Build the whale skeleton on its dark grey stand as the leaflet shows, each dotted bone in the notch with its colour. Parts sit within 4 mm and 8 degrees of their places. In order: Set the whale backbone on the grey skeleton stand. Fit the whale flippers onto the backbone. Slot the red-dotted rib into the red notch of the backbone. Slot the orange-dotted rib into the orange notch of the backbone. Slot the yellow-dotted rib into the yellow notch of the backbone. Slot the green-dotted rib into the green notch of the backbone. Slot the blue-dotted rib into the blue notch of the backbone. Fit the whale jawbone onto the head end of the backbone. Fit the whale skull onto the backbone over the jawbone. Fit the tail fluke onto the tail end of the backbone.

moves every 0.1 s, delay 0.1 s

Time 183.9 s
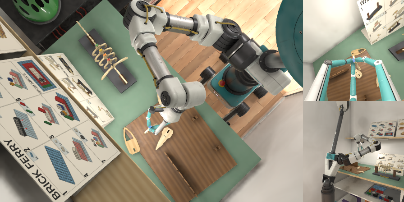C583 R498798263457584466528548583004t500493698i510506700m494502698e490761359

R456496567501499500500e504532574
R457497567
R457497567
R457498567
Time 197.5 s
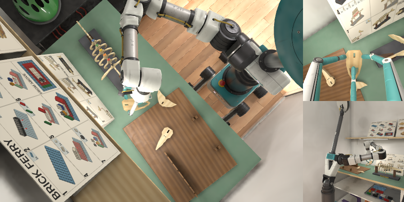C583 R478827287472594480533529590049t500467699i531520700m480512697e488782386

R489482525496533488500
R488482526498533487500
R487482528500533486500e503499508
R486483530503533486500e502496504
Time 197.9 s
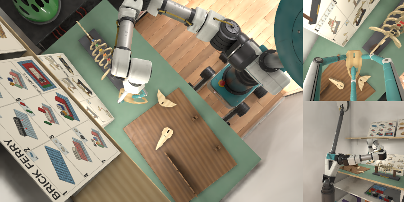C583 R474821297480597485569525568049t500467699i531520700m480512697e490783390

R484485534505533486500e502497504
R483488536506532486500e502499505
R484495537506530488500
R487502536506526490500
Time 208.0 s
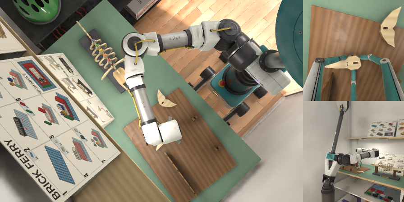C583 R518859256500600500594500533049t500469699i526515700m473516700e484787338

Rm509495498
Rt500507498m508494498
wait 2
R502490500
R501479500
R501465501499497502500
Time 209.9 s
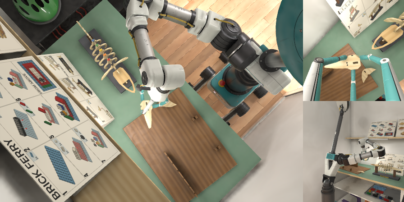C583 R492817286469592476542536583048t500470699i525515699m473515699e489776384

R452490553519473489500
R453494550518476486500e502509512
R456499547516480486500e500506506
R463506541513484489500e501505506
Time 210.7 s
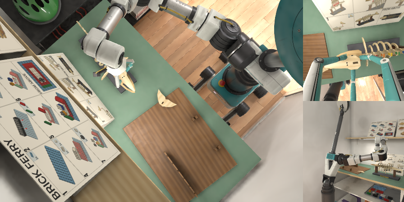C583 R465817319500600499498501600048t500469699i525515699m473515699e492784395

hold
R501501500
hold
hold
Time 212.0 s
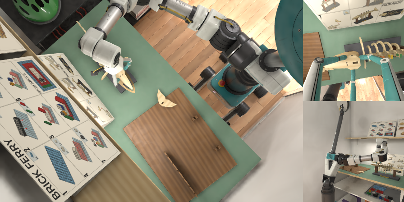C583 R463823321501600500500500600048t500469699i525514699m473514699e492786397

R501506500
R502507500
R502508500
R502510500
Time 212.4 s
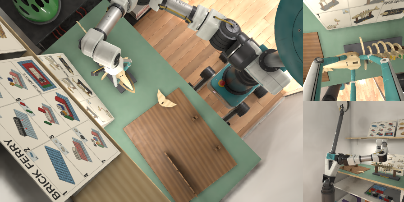C583 R463826321501600500500500600048t500469699i525514699m473514699e492787398

R501510500
R501507500
hold
Ri494495498m508493497
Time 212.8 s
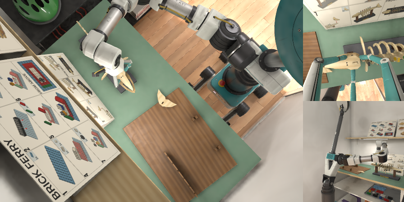C583 R463829321501600500500500600048t500469699i525514699m473514699e493788399

hold
hold
hold
Rt500504499i497498499m504497499
Rt500501500i500500501m500500501
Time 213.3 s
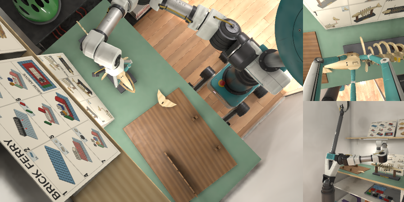C583 R463829321501600500500500600048t500469699i525514699m473514698e493788399

Rt500499500i501500500m499500500
Rt500498500i501501500m499500500
Rt500498500i502501500m499501500
Rt500498500i502501500m499501500
Rt500499500
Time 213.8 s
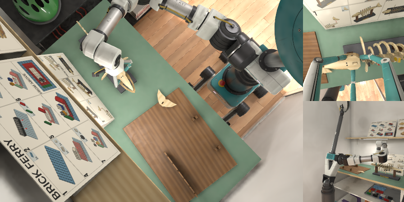C583 R463830321501600500500500600053t500466699i527515699m471515699e493788399

Ri502501500m499501500
R502494500i502502500m499501500
R502485500t500499500m499501500
R502478499
R504474498
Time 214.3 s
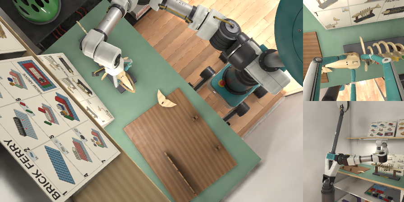C583 R463827321501600500500500600057t500465699i530517699m470517699e493788398

R511476495499503501500t500501500i498499500m502500500
R521480489499509502500t500505499i493496499m507496499
R533487483497516504500t500500501i499500500m501500500e500493500
R543494477496523506500t500504500i495497499m505497499
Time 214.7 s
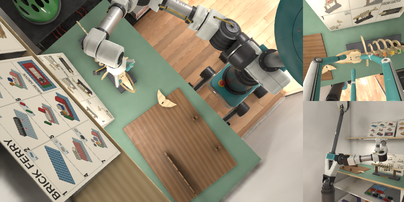C583 R467820319500600499506501600049t500468699i526515699m474515699e492785396

R547499476494528507500t500499501i503501501m497502501
R546502477493531507500
R542504479493533506500
R539505480492533504500i501501500
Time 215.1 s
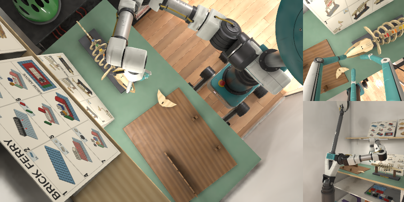C583 R482820310490599494538510592053t500467700i528516700m472516699e492783396

R536506481493533501500
R533508482493534499500
R532510482494534498500
R531511483495534497500
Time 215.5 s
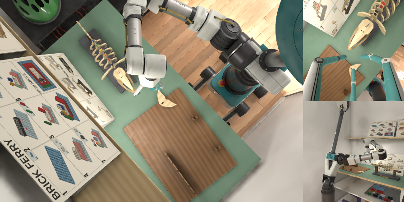C583 R493822303484598491570517569054t500467700i529517700m471517699e491781392

R531513483496534495500
R530516483497534494500
R529521483498533492500e496493483
R527526483499533491500
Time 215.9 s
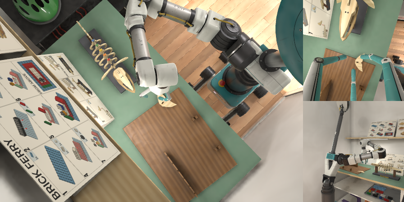C583 R503828297486599493593515534054t500467700i529517700m471517699e489779385

R524532485501532490500
R520538488502530490500
R513540491503526492500
R509536494502521494500
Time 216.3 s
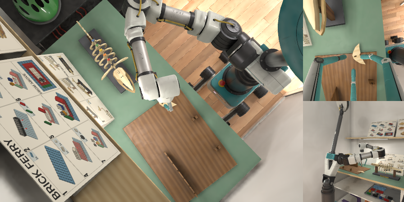C583 R511840292496600498600504498054t500467700i529517700m471517699e487779378

R506529497501514496500
R504523499500508498500
R502516500
hold
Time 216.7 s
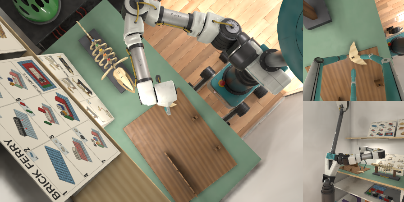C583 R513850292500600500598500481054t500467700i529517700m471517699e485783376

R501502500500500500500
hold
hold
R501505500e500501503
R501512500e500503501
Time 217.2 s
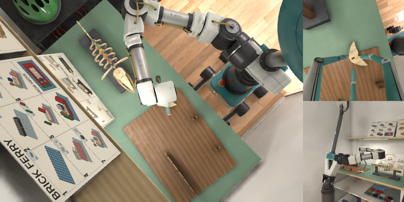C583 R513852292500600500598500481054t500467700i529517700m471517699e485784376

R501517500
R501516500
R502514500
R502511500t500503500i498499500m502499500
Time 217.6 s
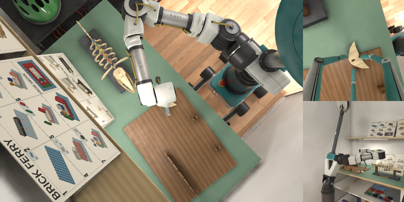C583 R513857292500600500598500481054t500467700i529517700m471517699e485785376

R501508500t500509500i493496500m507496500
R501504500t500513500i490494500m510494500
Rt500511500i490494500m510494500
Rt500502499i495497499m503499499
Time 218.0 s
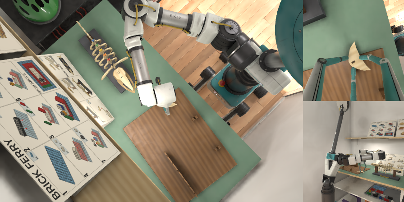C583 R513860292500600500598500481039t500475700i524514700m478513700e485787376

Rt500505497i490494497m507497497
Rt500507496i489494496m508497496
Rt500507498
hold
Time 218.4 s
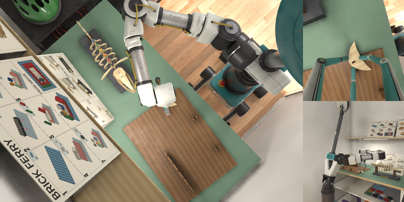C583 R513860292500600500598500481038t500476699i524514699m479512699e485787376

hold
R501491500
R501480500
R500466501500498502500i490493497m508498498
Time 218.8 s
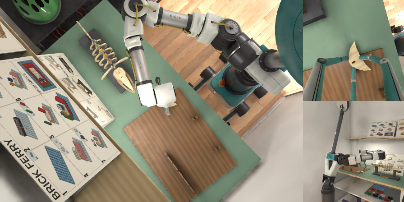C583 R513859292500600500598500481038t500476699i524514699m479512698e485787376

R499456503500495504500
R493447509499491509500e507479509
R486441517499488515500e509478518
R476441528499486520500e513480531
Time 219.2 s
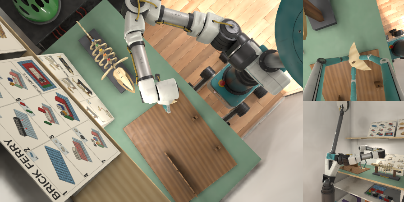C583 R511844293494600499599506488038t500476699i524514699m479512698e486782377

R468447537500484523500
R459457544501482525500t500505499m508499499
R454466548503480525500
R450473550505478523500
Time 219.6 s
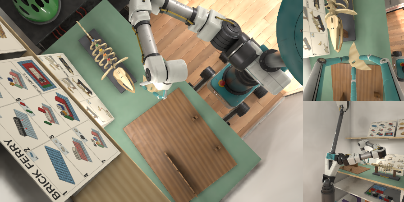C583 R497826306468594494594533507038t500476699i524514699m479513699e491777389

R448478552508478521500
R446482553511477516500t500504499i490494498m506499499
R445484553513476512500t500503499i491495498m504499499
R443486552515475506500t500504499i490495497m506499498
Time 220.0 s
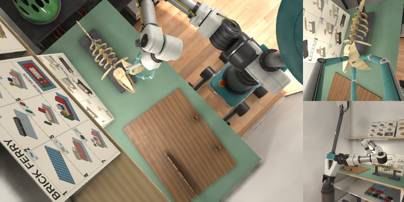C583 R477819324450586491579550535039t500476699i525514699m479513699e500787410

R442488553516475501500i487493496m507498498
R441489553516476495500t501505499
R439491553515476490500i489493497
R438492552514477485500
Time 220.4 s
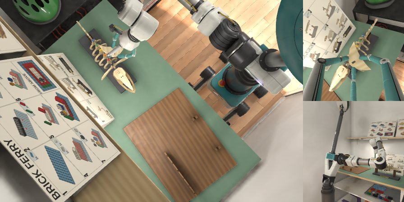C583 R457815343454588492565540565038t500476699i524514699m479513699e508797422

R438494552513478482500
R443496548511481481500
R448498543509484481500
R452501539507486483500
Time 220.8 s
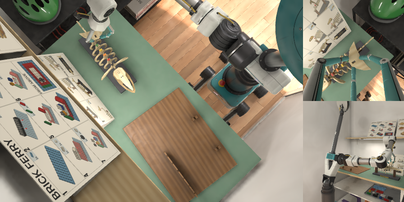C583 R437814361477597495552517584038t500476699i524514699m479513699e506795419

R453503539506487484500
R457507537505489487500e485466468
R464512532503491491500
R474517524502493496500
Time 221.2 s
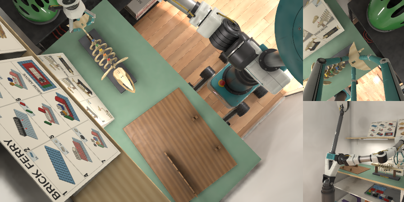C583 R422817375498600498541502591038t500476699i524514699m479513699e499785409

R485521514502496499500
R494519506
R499511501
R501503500
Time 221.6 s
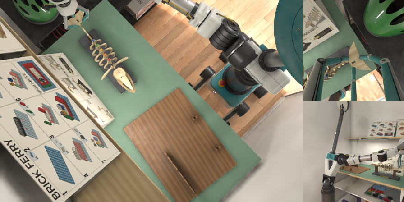C583 R417824380500600500536500593038t500476699i524514699m479513699e497783405

hold
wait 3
R503498499
hold
hold
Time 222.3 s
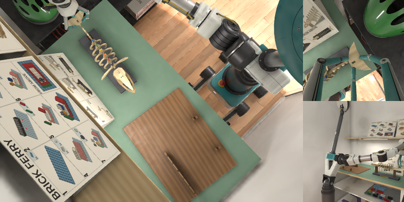C583 R416825380500600500536500593038t500476699i524514699m479513699e497784405

hold
R502499499500501500500
R502500499500502500500
R502501499500503501500
R502501499500503501500
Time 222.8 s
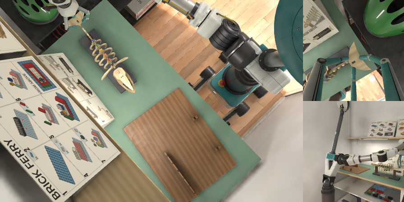C583 R417825380500600500537500593038t500476699i524514699m479513699e497784405

R502502499
R502503499
R502505499t501504499i488494497m508499499
R502505500
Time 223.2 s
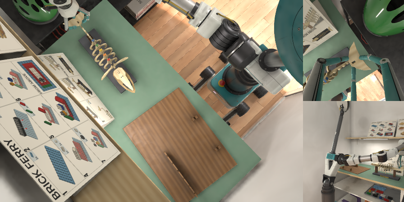C583 R417826379499600500540500592038t500476699i524514699m479513699e498785406

R502505500
R502506500
R503509500
R503512500
